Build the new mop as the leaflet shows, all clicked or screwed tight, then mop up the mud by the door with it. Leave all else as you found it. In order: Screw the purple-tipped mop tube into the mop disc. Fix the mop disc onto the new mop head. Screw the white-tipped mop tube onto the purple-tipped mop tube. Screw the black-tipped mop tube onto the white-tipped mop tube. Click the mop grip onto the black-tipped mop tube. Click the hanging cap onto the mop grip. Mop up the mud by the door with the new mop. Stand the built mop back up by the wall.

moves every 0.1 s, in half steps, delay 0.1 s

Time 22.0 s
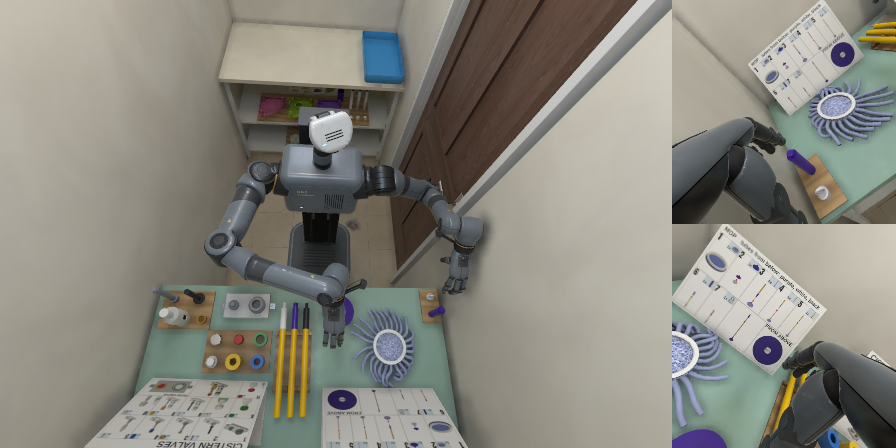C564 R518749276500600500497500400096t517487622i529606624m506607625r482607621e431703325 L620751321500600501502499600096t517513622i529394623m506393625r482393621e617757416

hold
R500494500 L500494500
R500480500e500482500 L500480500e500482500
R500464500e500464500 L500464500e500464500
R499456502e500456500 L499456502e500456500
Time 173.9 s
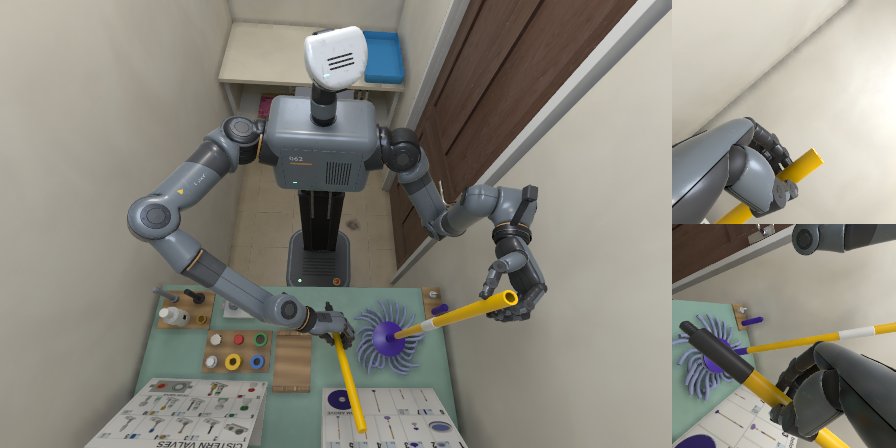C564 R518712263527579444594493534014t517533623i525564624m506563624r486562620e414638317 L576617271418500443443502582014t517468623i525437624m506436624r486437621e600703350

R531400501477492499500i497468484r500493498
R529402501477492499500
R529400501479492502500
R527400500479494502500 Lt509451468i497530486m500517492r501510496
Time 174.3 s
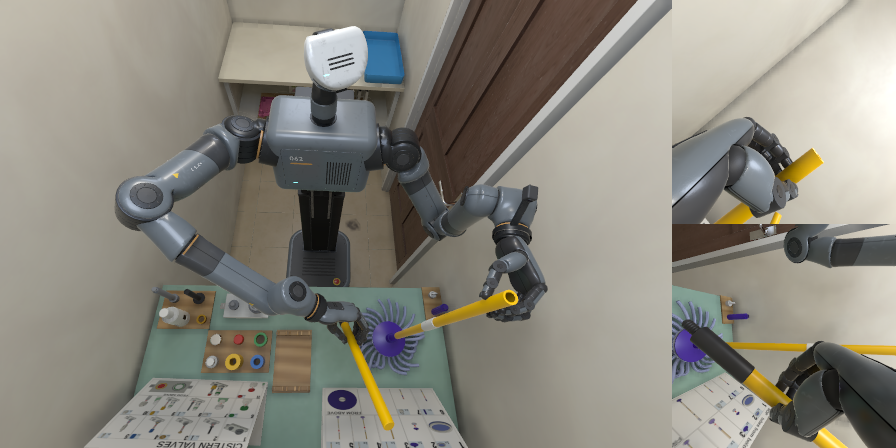C564 R525690263530568433591500541014t518533623i525564624m506563624r486562621e416625320 L576617271418500443443502582014t517468623i525437624m506436624r486437621e600703350

R527400500479494502500
R527398500480494502500
R527398500482494505500
R525398499482494505500
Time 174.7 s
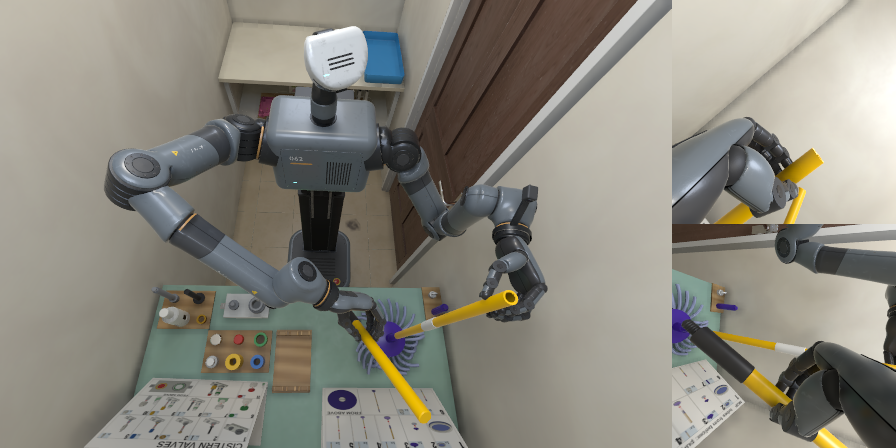C564 R530668263532558425589508544014t518533623i525564624m506563624r486562621e420610325 L576617271418500443443502582014t517468623i525437624m506436624r486437621e600703350

R525398499482494505500
R523398499484496504500
R525398501484496504500t508549468r501492497
R525398501485496502500
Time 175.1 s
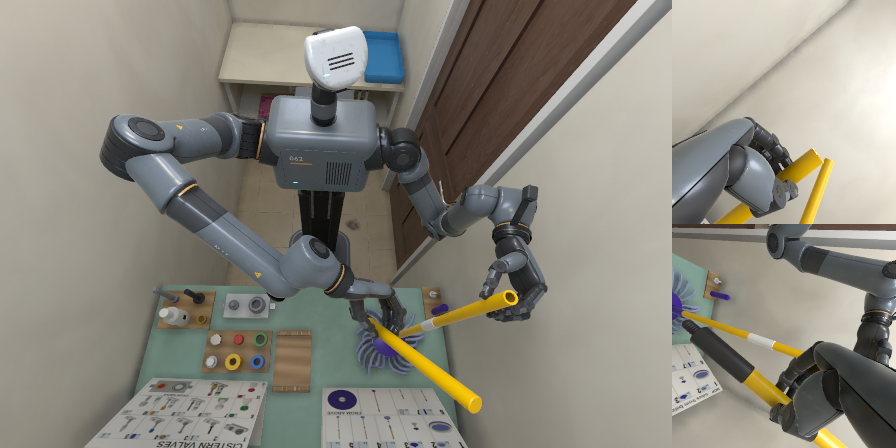C564 R536645264533549420587516546014t517532623i525564624m506563624r486561621e425598332 L576617271418500443443502582014t517468623i525437624m506436624r486437621e600703350

R527400500485496502500
R527400500487496500500
R529400502487496500500
R530400503486496498500
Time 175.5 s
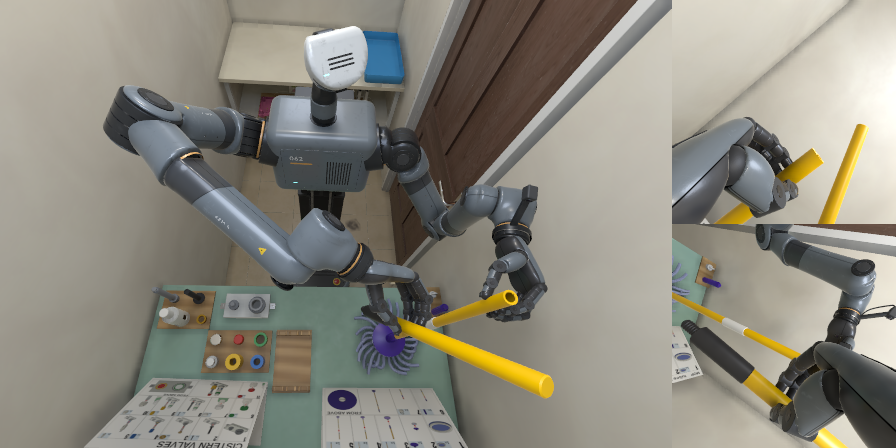C564 R541623264535541416586522547014t517532623i525564624m506563624r486561621e431590338 L576617271418500443443502582014t517468623i525437624m506436624r486437621e600703350

R535400502487494494500
R537402503488494492500
R541404504488494490500
R542406505488494486500
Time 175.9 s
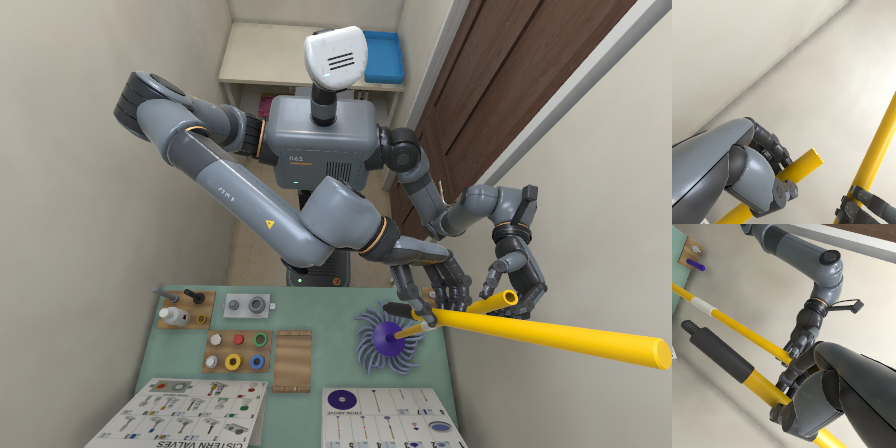C564 R549601266541531414585522548014t517532623i525564624m506563624r486561621e436587340 L576617271418500443443502582014t517468623i525437624m506436624r486437621e600703350

R546408508488494484500
R550410507487494481500
R552410508487494479500
R554414508487494479500
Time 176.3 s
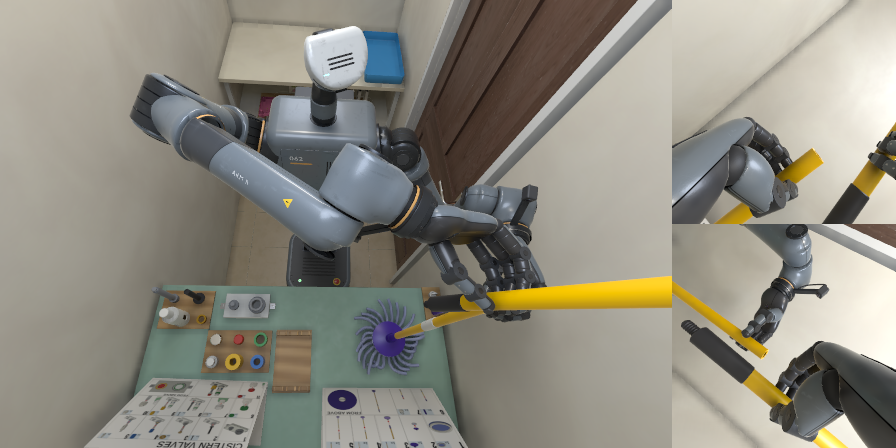C564 R558583268547520414585516550014t517532623i525564624m506563624r486561621e441587339 L576617271418500443443502582014t517468623i525437624m506436624r486437621e600703350

R556414509488494478500
R558414509487496475500
R556422509488496478500
R536452505492498485500
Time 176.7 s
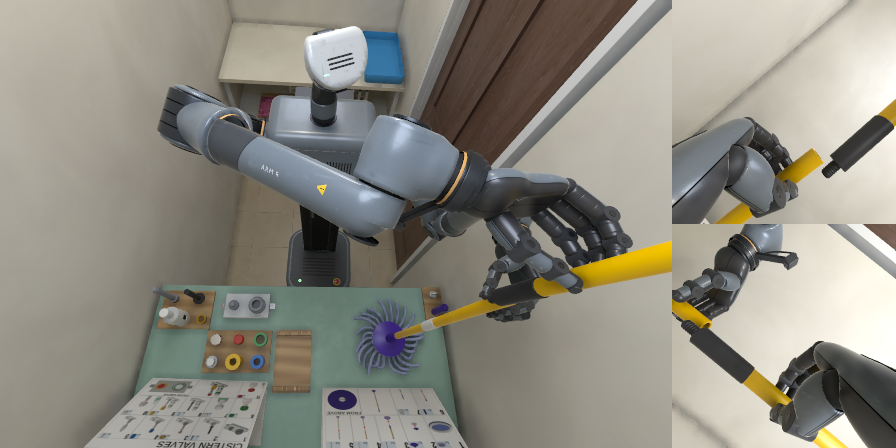C564 R570564270552504415585506552014t517532623i525564624m506563624r486561621e451588336 L576617271418500443443502582014t517468623i525437624m506436624r486437621e600703350

hold
R499498498
hold
hold
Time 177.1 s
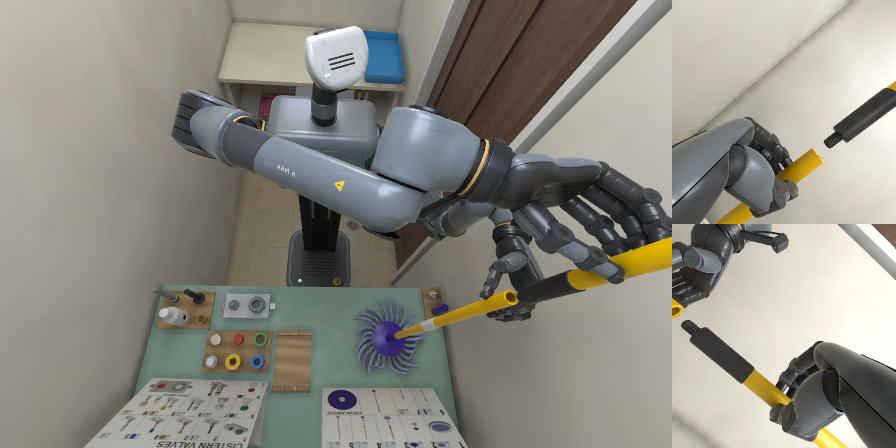C564 R573560270553500415585503553014t517532623i525564624m506563624r486561621e455590335 L576617271418500443443502582014t517468623i525437624m506436624r486437621e600703350

hold
R507502498
R507502498
hold
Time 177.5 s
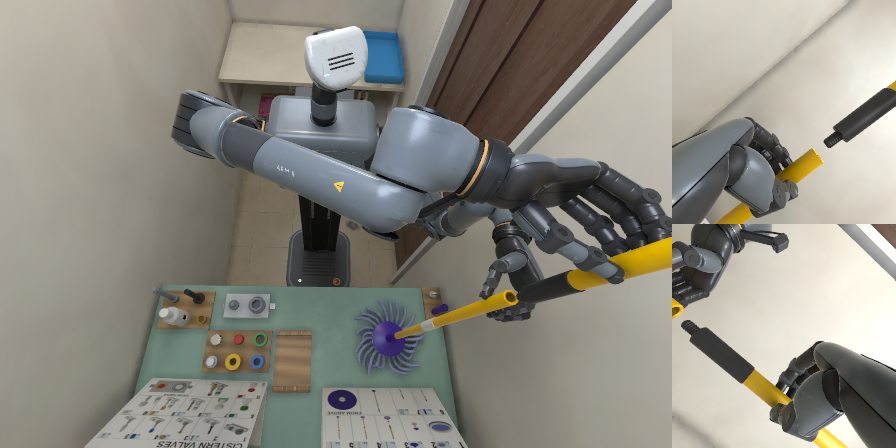C564 R574560271553500415585504553014t517532623i525564624m506563624r486561621e455590335 L576617271418500443443502582014t517468623i525437624m506436624r486437621e600703350

hold
R499508502499500502500
R502514507499500504500
R503510505499500504500
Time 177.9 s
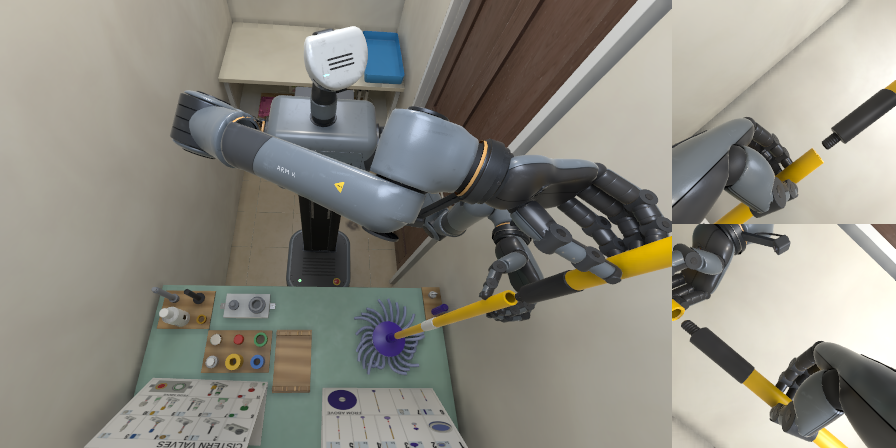C564 R573561271553500415585505553014t517532623i525564624m506563624r486561621e455589335 L576617271418500443443502582014t517468623i525437624m506436624r486437621e600703350

Rt507549469 Lt508451469r501511495
hold
hold
Lr501510496
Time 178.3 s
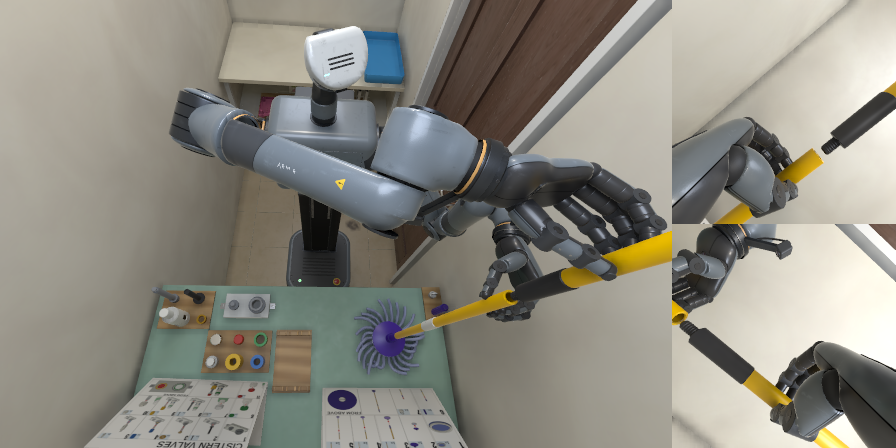C564 R574562272553500415585506553014t516532623i525564624m506563624r486562621e455589335 L576617271418500443443502582014t517468623i525437624m506436624r486437620e600703350

hold
R501500498
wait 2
R499502498
R499506498502500499500
R501510498503500497500
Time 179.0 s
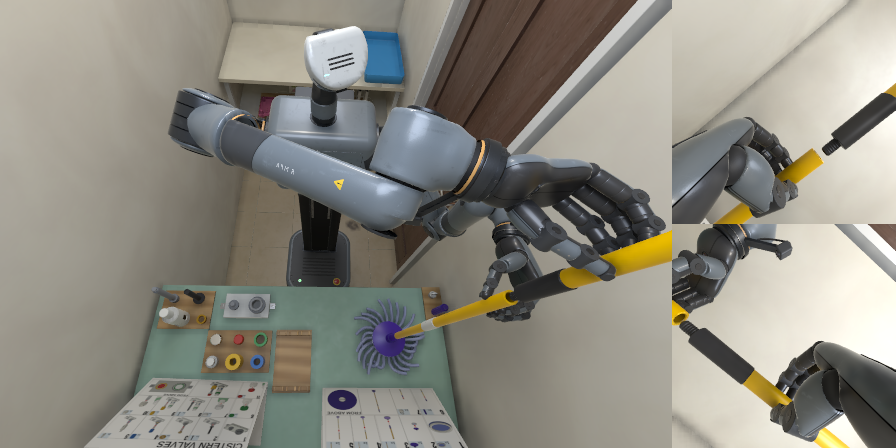C564 R573562272553500415585506553014t516532623i525564624m506563624r486562621e454589335 L576617271418500443443502582014t517468623i525437624m506436624r486437620e600703350

R502512499
R503512497
R501512496
R501512498
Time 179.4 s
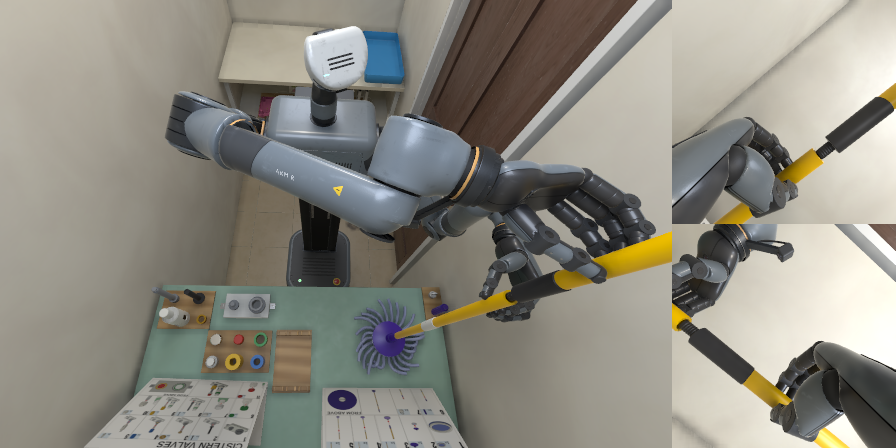C564 R573564272553500415585504553014t516532623i525564624m506563624r486562621e453590334 L576617271418500443443502582014t517468623i525437624m506436624r486437620e600703350

R501512498
R501512498
R501512498
R501510498
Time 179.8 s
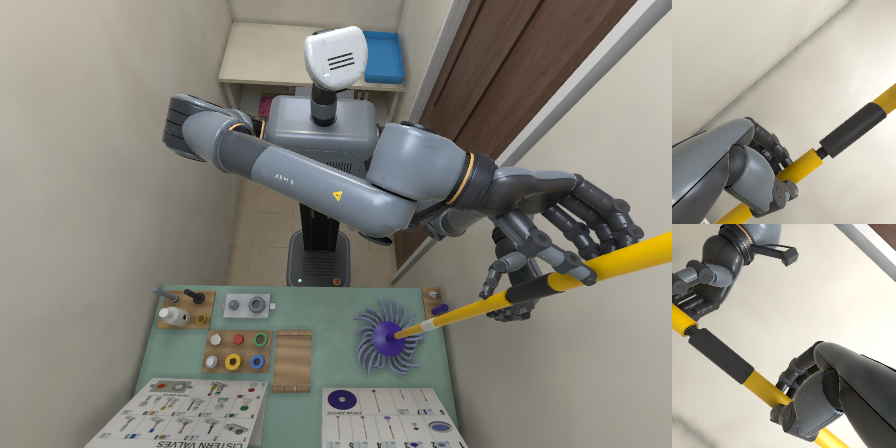C564 R573567272553500415585504553014t516532623i525564624m506563624r486562621e452590334 L576617271418500443443502582014t517468623i525437624m506436624r486437620e600703350

R501510496
R503516497
R504500495 L501502496500500500500
hold
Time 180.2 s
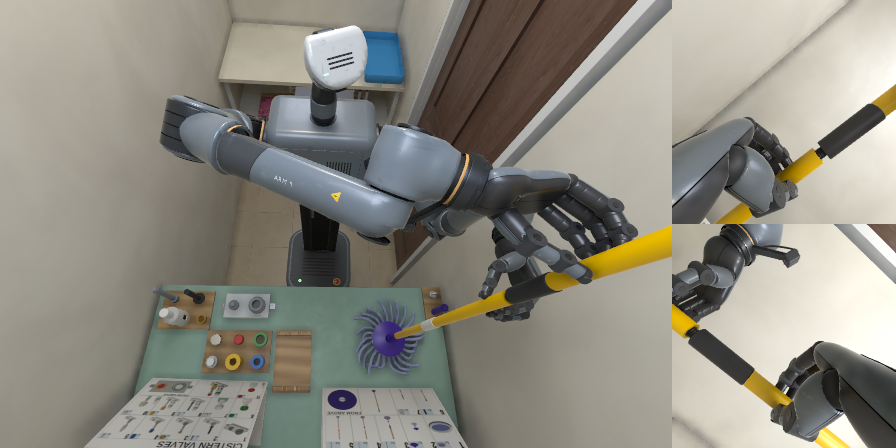C564 R573567272553499415585504552014t516532623i525564624m506563624r486562621e451591333 L576616271418500443443502582014t517468623i525437624m506436624r486437620e600703350

L503502497
hold
hold
hold
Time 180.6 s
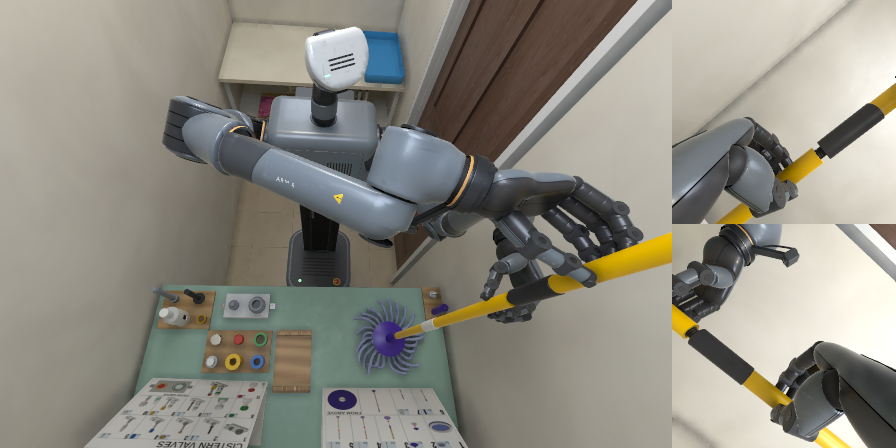C564 R573567271553500415585504553014t516532623i525564624m506563624r486562621e451591333 L576616270418500443443502582014t516468623i525437624m506436624r486437620e600703350

R501502498t504530487i499481493m500489495r500496499 L500506500
R501510496t500503500i500498500m500499500r500499500 L501510498
R505546491501500498500t500499500i500501500m500501500r500501500
R509586484502500499500t500499500i500501500m500501500r500502500 L501510498
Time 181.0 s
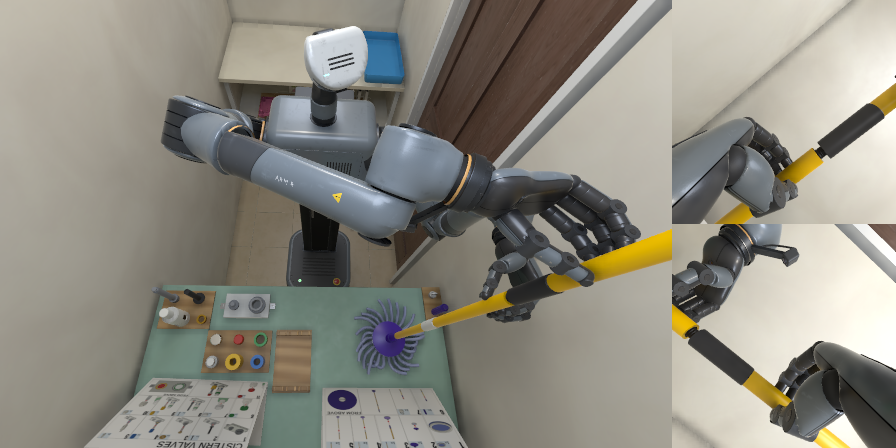C564 R573570272553499415585503553018t515530624i525565625m506564625r486563621e450592332 L576617271418499443443503582014t517468623i525436624m506436624r486437620e600704351

R510610476505500497500t501500499i500502500m500502500r500502500
R505602476504500495500t501499500i500503500m500503500r500502500
R482564478t501491500i501508500m500508500r499508500
R458520479t501487500i501512500m500512500r499509500
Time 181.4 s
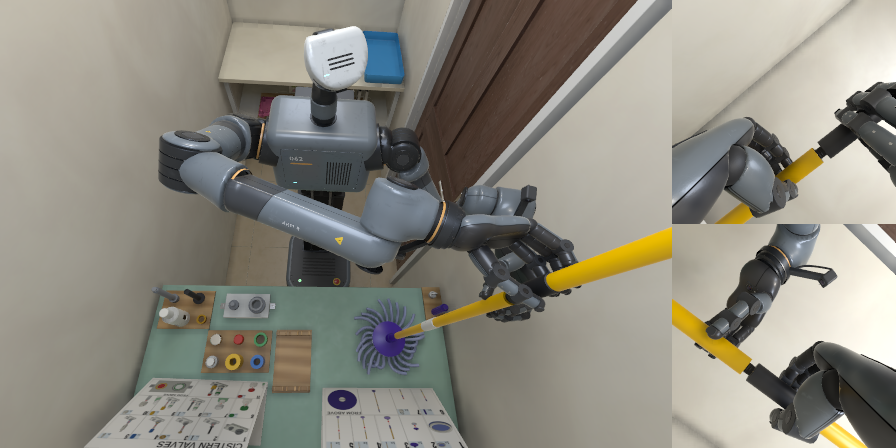C564 R573589267553500415585500553025t516528623i526569625m506569625r485570622e445602323 L576617271418499443443503582014t517468623i525437624m506437624r486437620e600704351

R462500474t500488500i501511500m500511500r499511499
R482500463t500493500i501506499m500506499r499506498 Lt509449466i497531485m500516493r500506498
R502500453
R517500451r500499499
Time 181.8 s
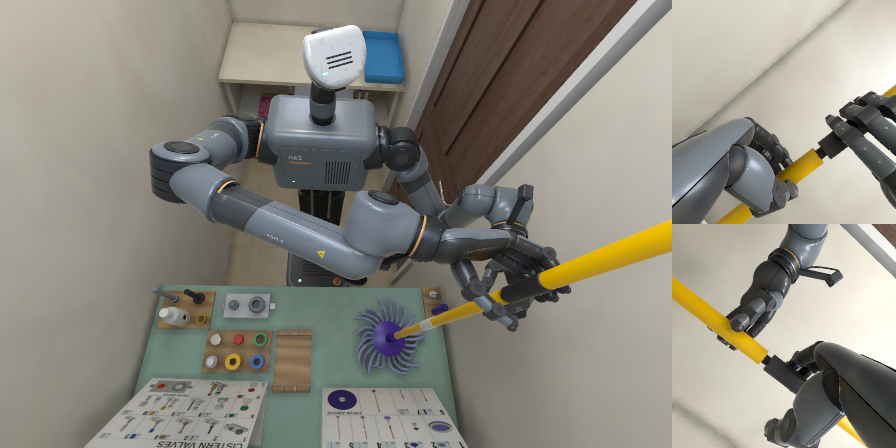C564 R568589264553500415585500553050t517516623i527587624m506580625r484583620e443605321 L574616271418499443443503582014t517467623i525436625m506436624r486437620e600704350

R523502453i499492500m500497500r500498500
R523500459i499491500r500497501
R522498463i499490501r500496501
R524498461i499490501
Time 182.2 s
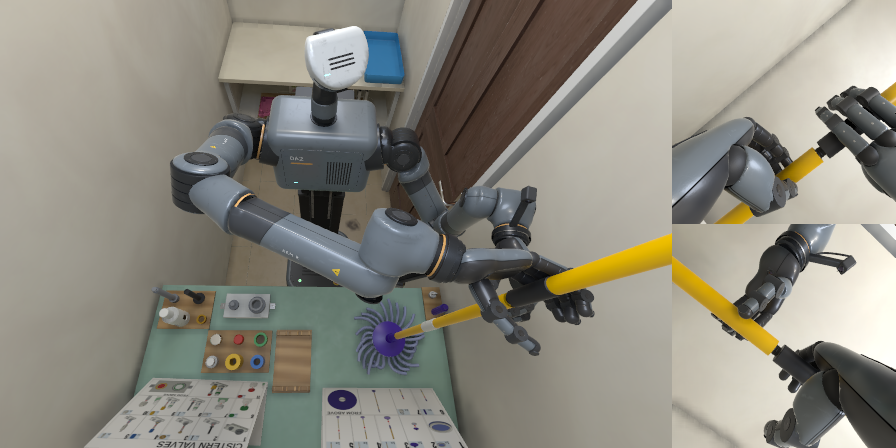C564 R574590258553501415585500553049t517516623i527585624m506578625r484581621e449608319 L576617271418499443443503582014t517466623i525435625m506435625r486436620e600704350

R531498468i499491501r500498500
R531498480
R515498513
R495498542
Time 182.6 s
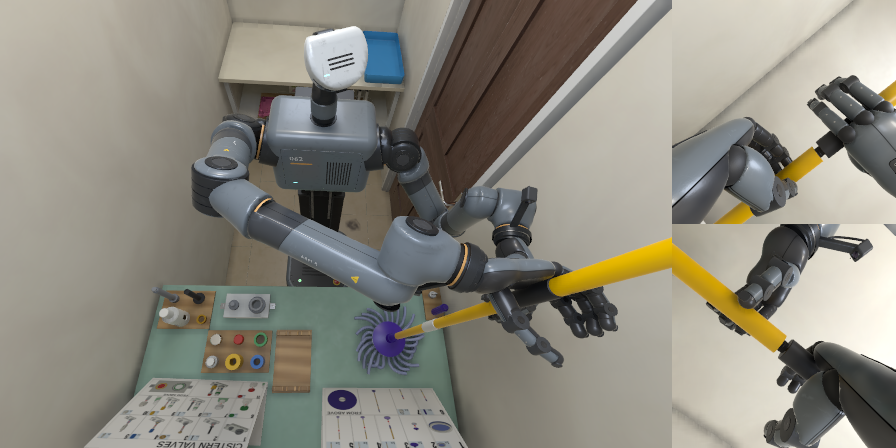C564 R580590256552500415585500552044t517516623i526575625m506578625r485578621e457609319 L576617271418499443443503582014t517466623i525435625m506435625r486436620e600704351

R476498564i500502500
R460498563
R449500530
R447500494i500501500
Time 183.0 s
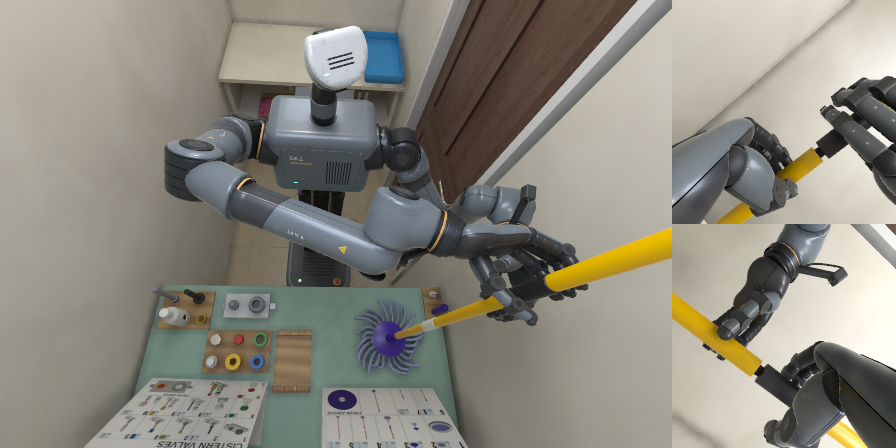C564 R573589268552500415585500552045t517516623i526576625m506578625r485578621e445603323 L576617271418499443443503582014t517466623i525435625m506435625r486436620e600704351

R466502469i500501500
R486502458r500497500
R497502463i500495499m500496499r501494500
Ri499493499r501493500
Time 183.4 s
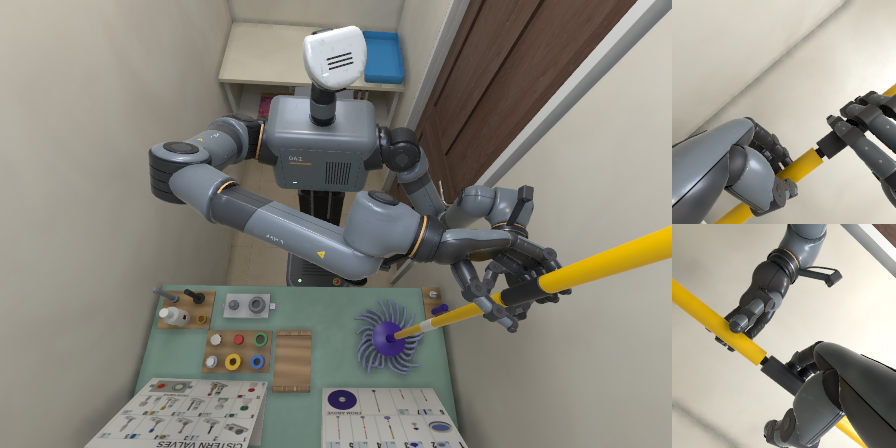C564 R569589264553500415585500553049t517516623i527584625m506579625r484582621e443605321 L574617271417499444444503582014t517466623i525435625m506435625r486436620e600704350

Ri499491500r501493500
Ri499490500m500498500r501493499
R492500485i499489500
R500500473i499488500m500499500r501493499
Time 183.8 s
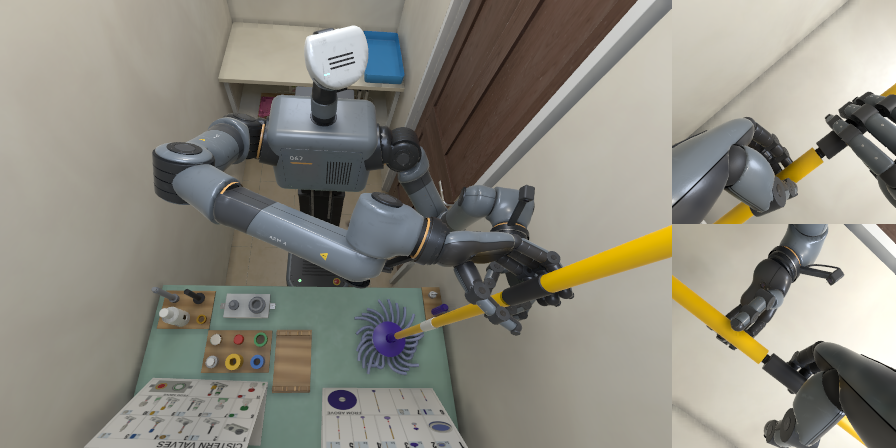C564 R569589264553500415585500553047t517516623i527583625m506576624r485579621e443605321 L574617271417499444444503583014t517466623i525435625m506435625r486436620e600704350

R510502459i499487499m500501500
R519502453i499487499
R522500455i499488499r500498500
R526500458i499490500r500503500
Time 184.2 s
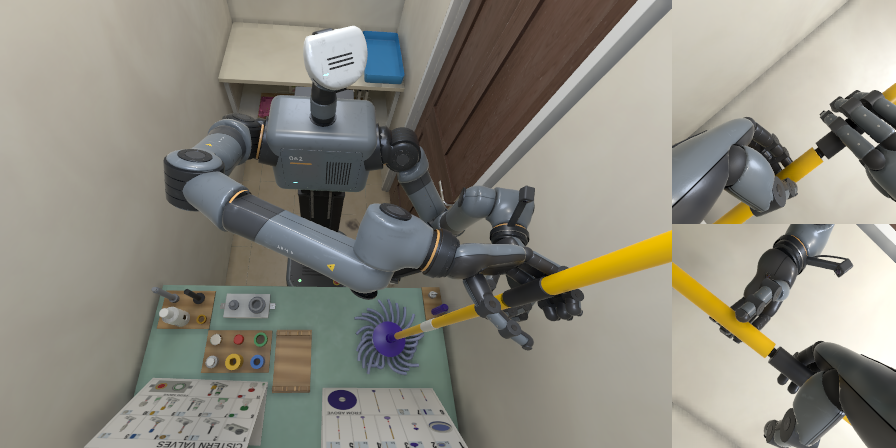C564 R574589259553501415585500553044t517516623i526576624m506577624r485573620e449607319 L575617270418499443443503582014t517466623i525435625m506435625r486436621e600704350

R526500458r500504500
R527498466i499494500
R527498481i500497500r500502500
R513498512i500501500
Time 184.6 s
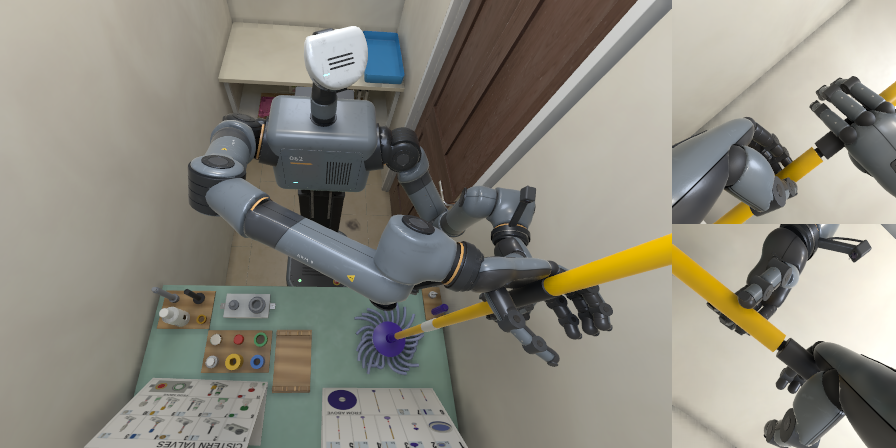C564 R580589255552500415585500552041t517516623i526569624m506577624r485577621e458609319 L576617270418499443443503582014t517466623i525435625m506435625r486436621e600704351

R496500541i500503500
R477500562i501506500
R459498565i501506500
R448500532
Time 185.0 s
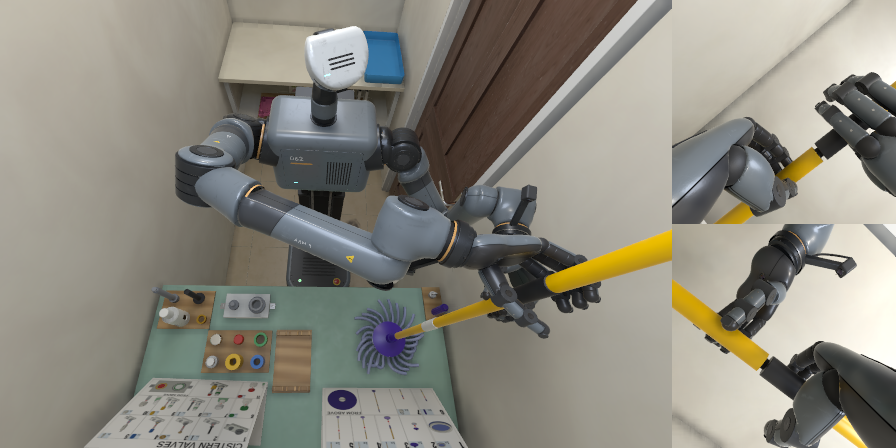C564 R575589267552500415585500552044t517516623i526575624m506577624r485577620e448603322 L576617271418499443443503582014t517466623i525435625m506435625r486436620e600704351

R447502494i500503500
R466504467
R489502453i500498500
R505504449i500495500r500495500
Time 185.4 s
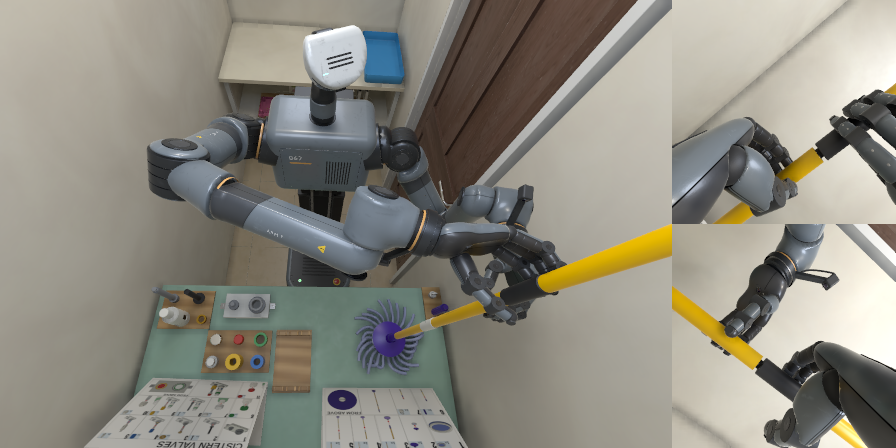C564 R568589264553500415585500553049t517516623i527583624m506580625r484582621e443605322 L574617271417499444444503582014t517466623i525435625m506435625r486436620e600704350

R516504455i499492500m500496499r501494500
R520502454i499490500m500499500
R522502455i499488500r500497500
R524502457i499489500r500499500
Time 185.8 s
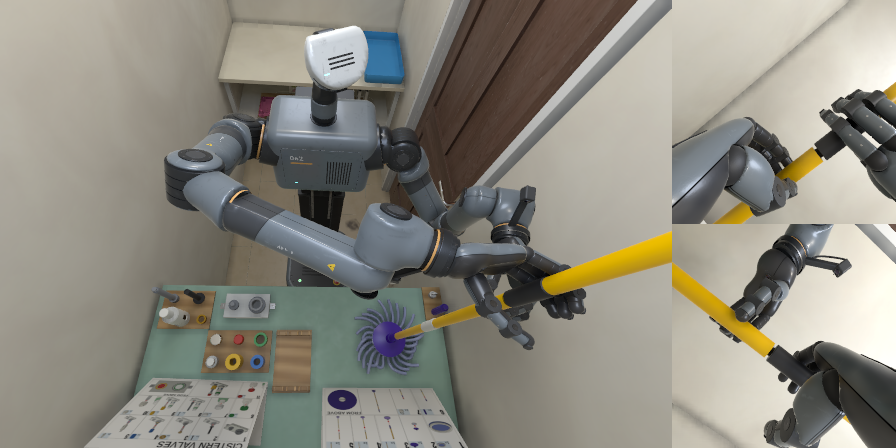C564 R574589259553500415585500553047t517516623i527581624m506577624r485576621e449608319 L576617271418499443443503582014t517466623i525435625m506435625r486436621e600704350

R526500458i499490500r500501500
R530500465i499492500r500502500
R531500482
R515500513
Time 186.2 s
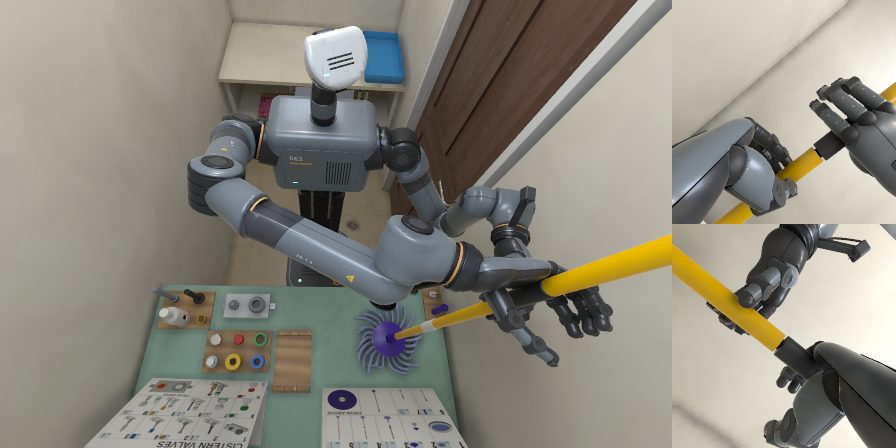C564 R580589255552500415585500552042t517516623i526571624m506577624r485577621e458609319 L576617270418499443443503582014t517466623i525435625m506435625r486436621e600704351

R499500537i500501500
R494500532i500505500
Ri501506500
hold
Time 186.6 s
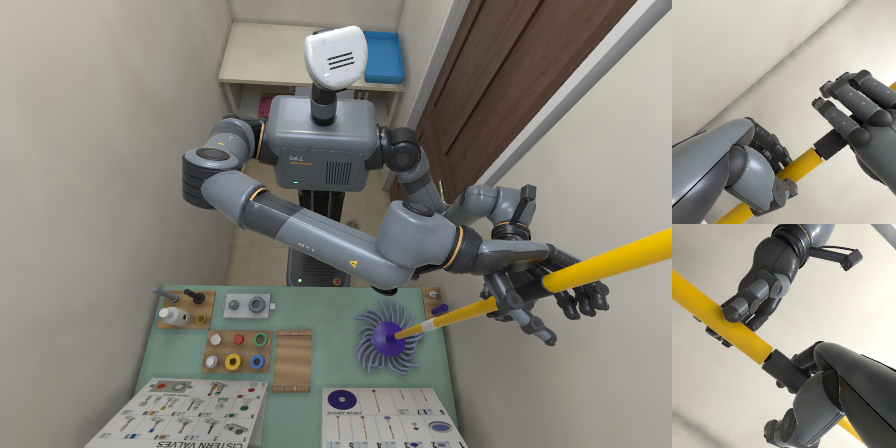C564 R579589261552500415585500552044t517516623i526575624m506577624r485578621e454606320 L575617271418499443443503582014t517466623i525435625m506435625r486436621e600704351

hold
hold
hold
R480500530
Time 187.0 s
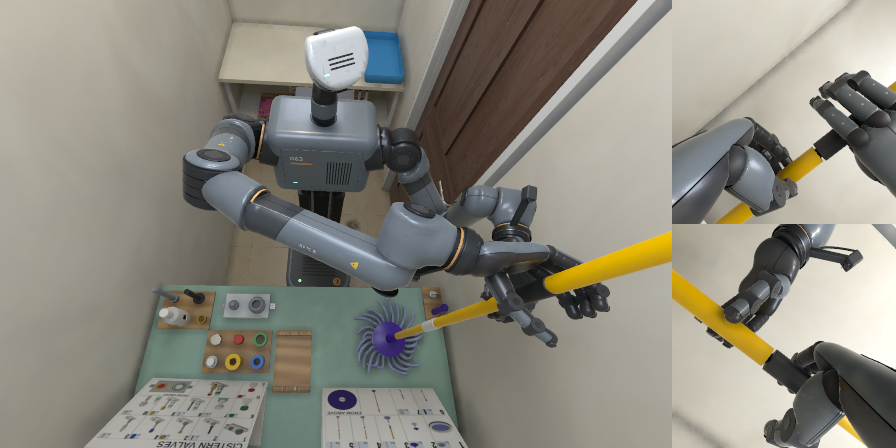C564 R580589260552500415585500552045t517516623i526577624m506577624r485578621e455606320 L576617271418499443443503582014t517466623i525435625m506435625r486436620e600704351

R461500553
R446498534
R447500496
R466502469
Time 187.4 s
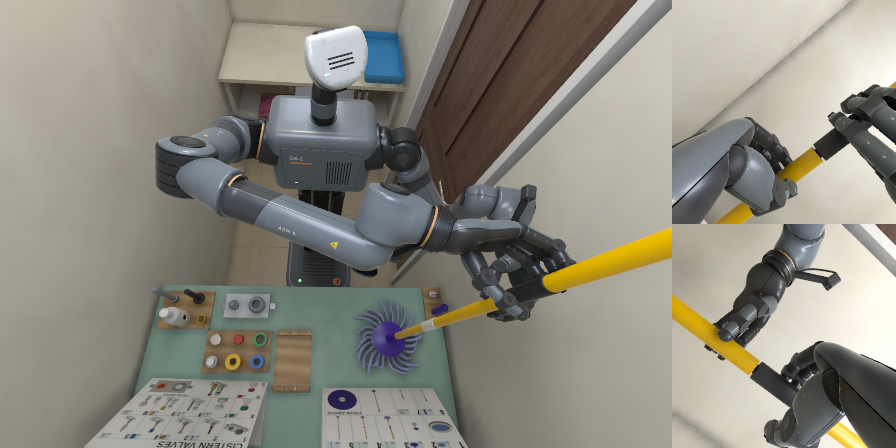C564 R570589268553500415585500553047t517516623i527580625m506580625r485579621e443603323 L575617272418499443443503582014t517466623i525435625m506435625r486436621e600704351

R489502453
R508504448r500496500
R517504453i499493500m500497499
R520502456i499490500m500499500r500497500
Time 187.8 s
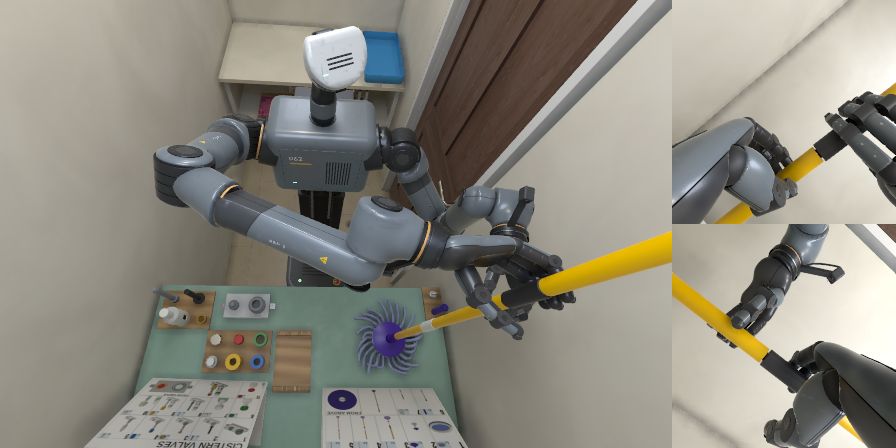C564 R571589261553500415585500553048t517516623i527584624m506577624r485578621e446606320 L575617270418499443443503582014t517466623i525435625m506435625r486436621e600704350

R519500458i499489500r500498499
R523500459i499489500r500500499
R526500458i499490500r500501500
R531500468i499492500
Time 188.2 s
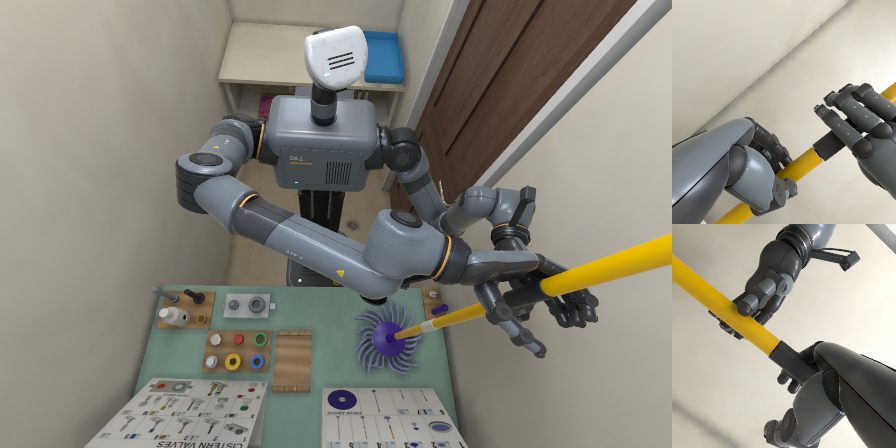C564 R577589256553501415585500553044t517516623i526576624m506577625r485577620e454609319 L575617270418499443443503582014t517466623i525435625m506435625r486436621e600704350

R531500482
R517500514
R496500541i500501500
R475500561i500505500
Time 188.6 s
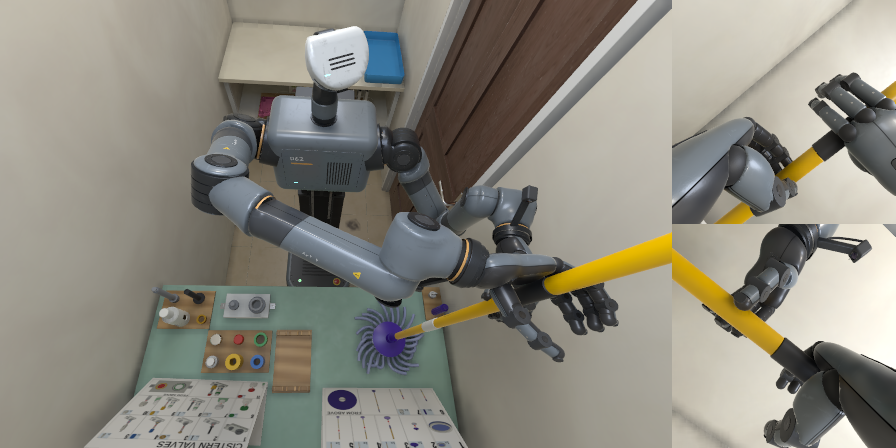C564 R580589257552500415585500552042t517516623i526571624m506577625r485578621e457609319 L576617271418499443443503582014t517466623i525435625m506435625r486436621e600704351

R458498562i501506500
R448500532
R449500495
R468504467
